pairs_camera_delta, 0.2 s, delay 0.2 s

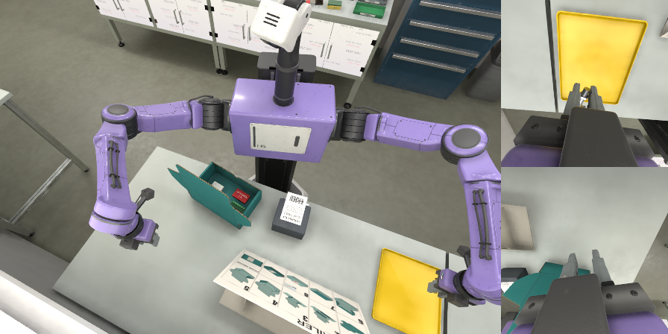R -290 207 716, 1 51 86, -99 -11 8, 30. L 553 365 747, 3 51 86, -88 -39 26, 18. Base. Camera 958, -2 -51 -86

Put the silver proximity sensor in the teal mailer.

R: position x=+0 y=+0 z=+0 | L: position x=-18 y=+3 z=-13 rotation rx=-0.1 ry=-0.2 rz=+0.1 grip=-8 | base forward=+0 left=+0 turn_left=+0.0
